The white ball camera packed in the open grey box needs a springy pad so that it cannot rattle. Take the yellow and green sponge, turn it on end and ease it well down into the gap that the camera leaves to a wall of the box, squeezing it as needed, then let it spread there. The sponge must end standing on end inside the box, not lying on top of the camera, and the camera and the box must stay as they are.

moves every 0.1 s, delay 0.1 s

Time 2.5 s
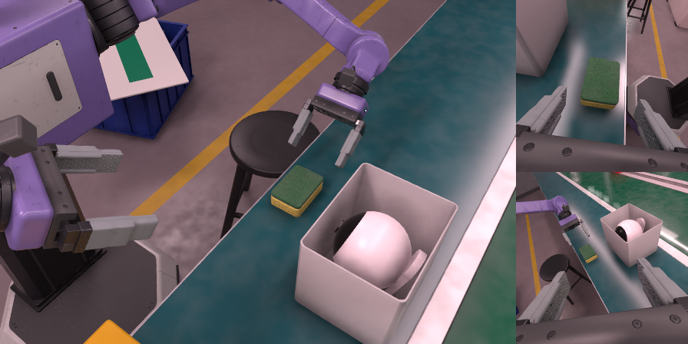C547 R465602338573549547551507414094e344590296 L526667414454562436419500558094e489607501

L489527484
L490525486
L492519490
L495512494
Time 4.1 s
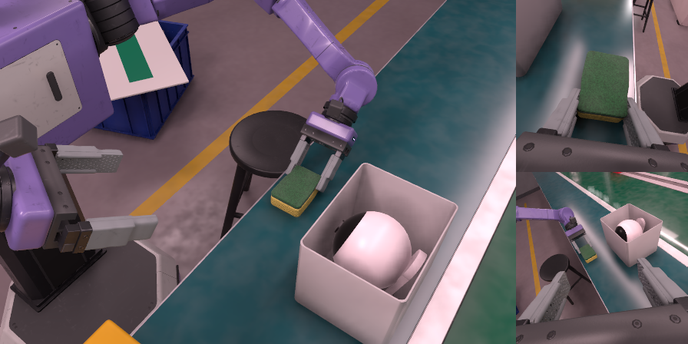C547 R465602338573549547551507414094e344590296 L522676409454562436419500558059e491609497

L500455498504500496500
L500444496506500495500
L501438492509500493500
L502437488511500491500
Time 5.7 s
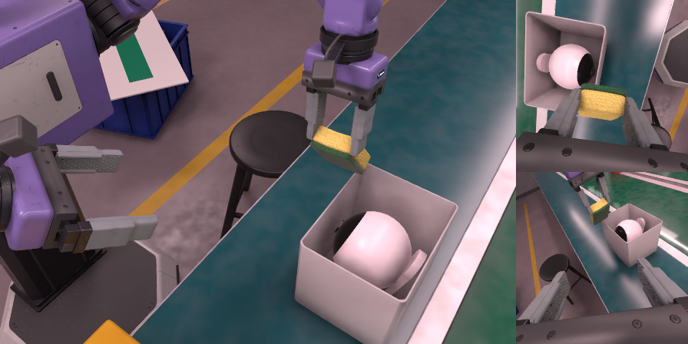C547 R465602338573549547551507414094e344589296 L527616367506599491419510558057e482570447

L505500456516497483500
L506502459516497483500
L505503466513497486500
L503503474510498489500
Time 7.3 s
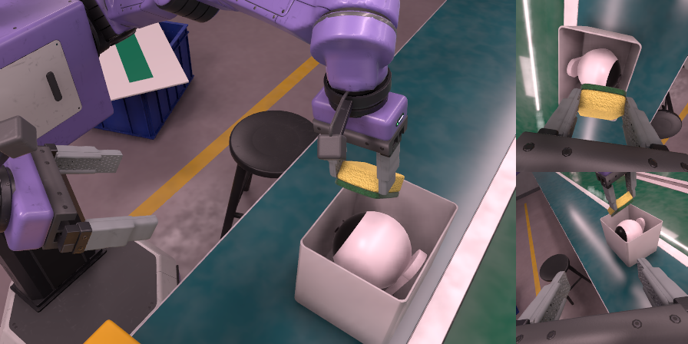C547 R465602338573549548551507414094e344590296 L535615358514599497419513558057e477580424

L519495523482503515500
L518496523482503515500
L516498521484503514500
L514500518487502512500
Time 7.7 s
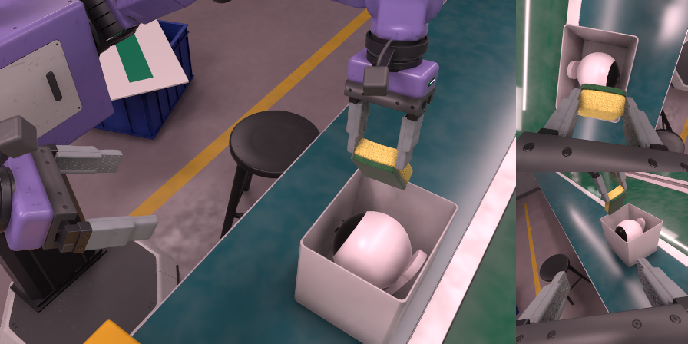C547 R465602338573549548551507414094e344590296 L541613366496597475419512558057e485580437

L511501514490502509500
L507502510493501506500
L504500505
L501500502498500502500
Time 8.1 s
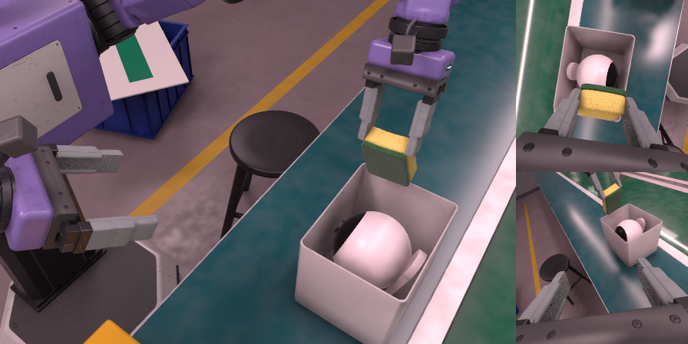C547 R465602338573549547551507414094e344590296 L544613370488593465419511558057e488583441

hold
hold
hold
L500501501
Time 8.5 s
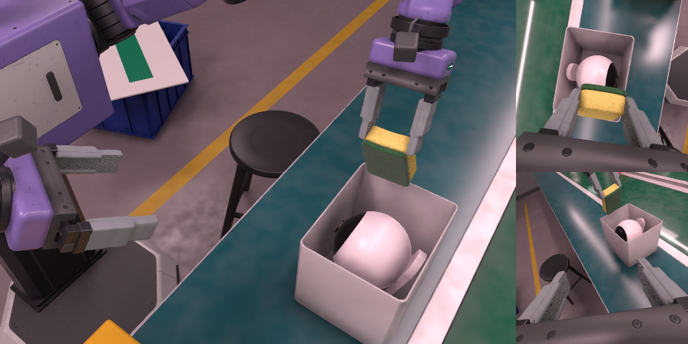C547 R465602338573549548551507414094e344590296 L544614370487593465419510558057e488583441

L501508500
L501516498
L501526497
L503531498501500499500
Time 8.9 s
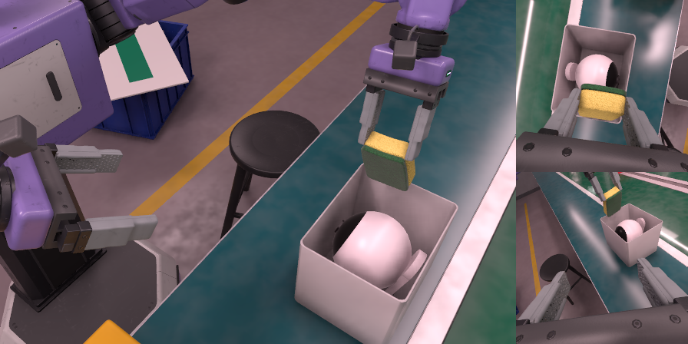C547 R465602338573549548551507414094e344590296 L544618369487593465419510558057e490584442

L505533501504500497500
L508533505507499494500
L510532509512498491500e499499497
L512530511515498488500
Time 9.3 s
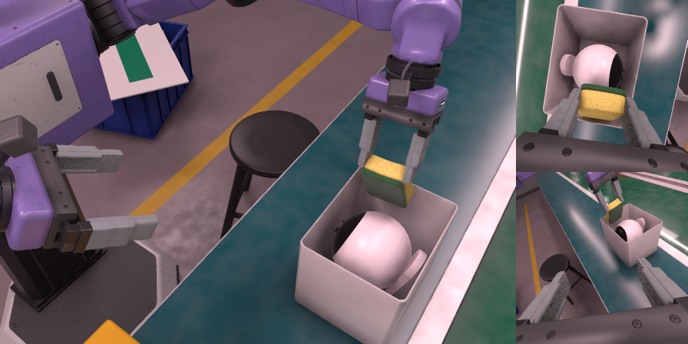C547 R465602338573549547551507414094e344590296 L547631371494597475419510558057e491586444

L513528513517498487500
L513529513516498488500
L511531509512498491500
L508533505508499494500
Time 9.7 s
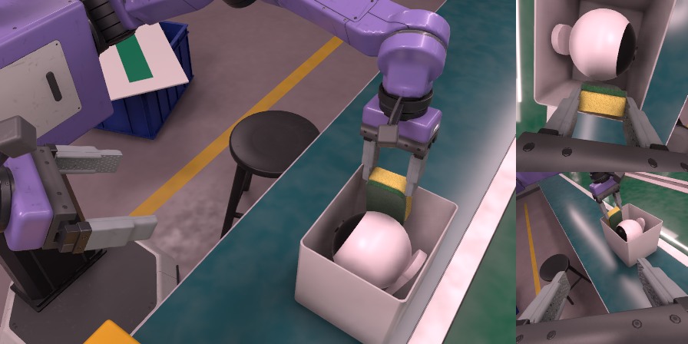C547 R465602338573549547551507414094e344590296 L551640374506599491419510558057e490586441

L505534501
L503533499
L502530498
L502525498
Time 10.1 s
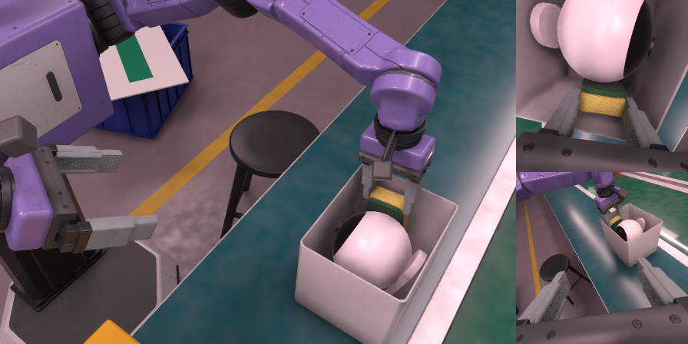C547 R465602338573549547551507414094e344590296 L552652375509599494419510558057e491590440

L502519499
L502514499
L501508500
hold
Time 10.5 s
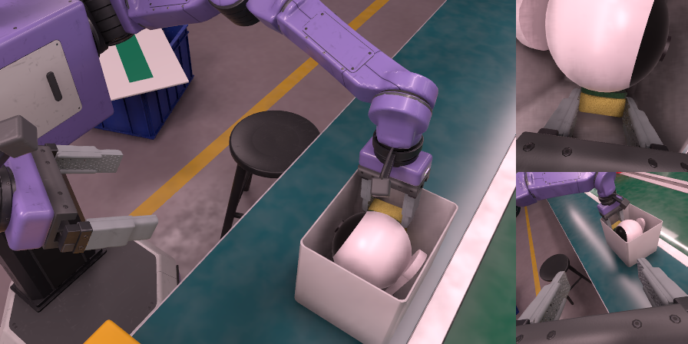C547 R465602338573549547551507414094e344590296 L553658374509599494419510558057e492593439

hold
hold
L500500500500500500515
hold
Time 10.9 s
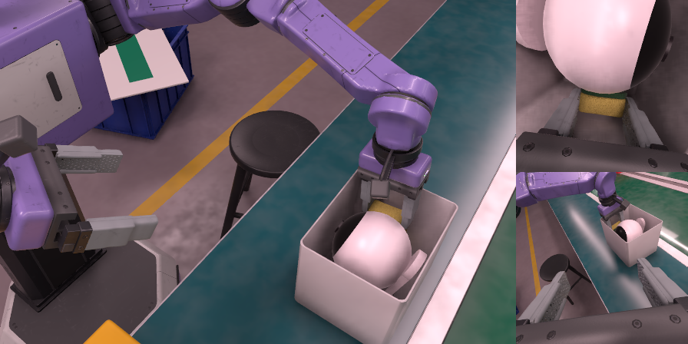C547 R465602338573549548551507414094e344590296 L553658374509599494419511558073e492593440

hold
hold
L499498500
L499488501
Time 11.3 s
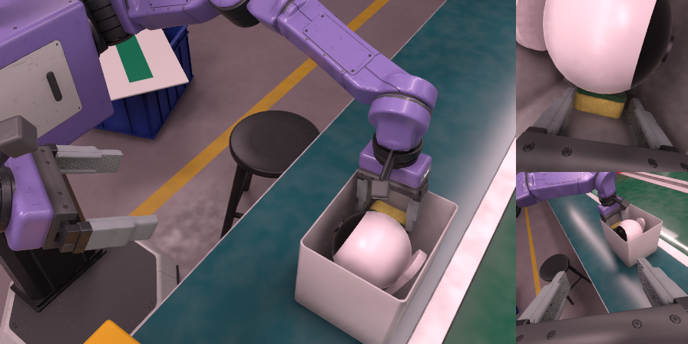C547 R465602338573549548551507414094e344590296 L553658374509599494419510558072e492593439

L498476502
L497458503
L495446504
L492438505498500501500
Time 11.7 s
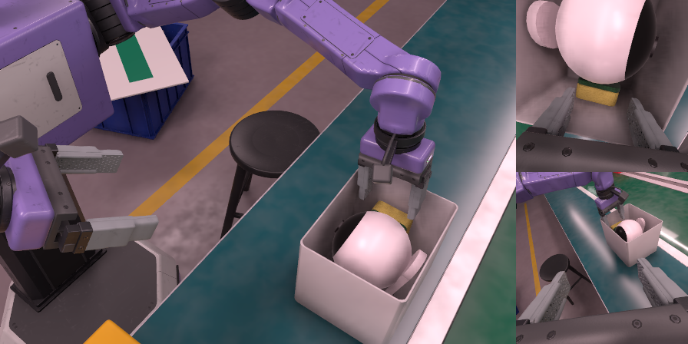C547 R465602338573549548551507414094e344590296 L552643375509599494419511558072e491588440

L488437508497500503500
L482439513493501506500
L477443517490502508500e493472533
L477454518489502509500
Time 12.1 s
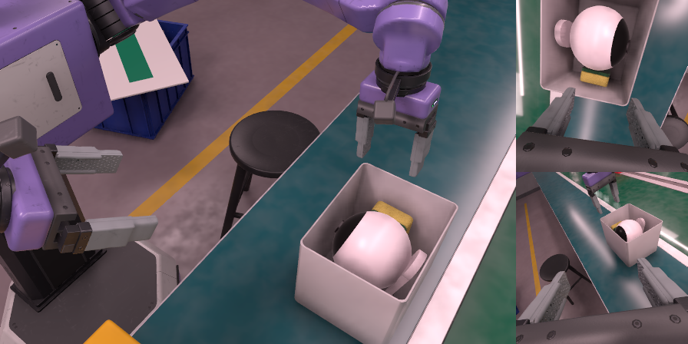C547 R465602338573549548551507414094e344590296 L546624379504599487419511558072e488579447

L480467515490501508500
L487482509493501506500
hold
hold
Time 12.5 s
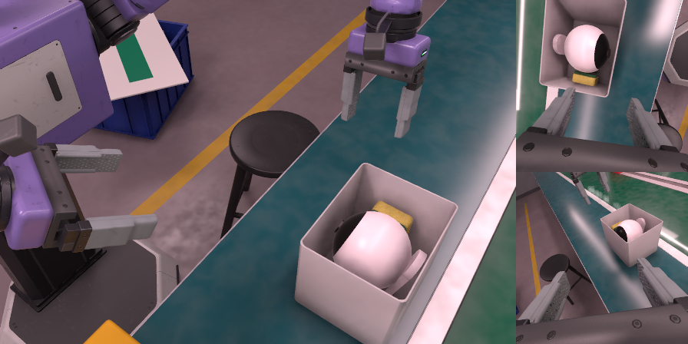C547 R465602338573549548551507414094e344590296 L541616382496597477419511558072e487575456

hold
hold
hold
hold
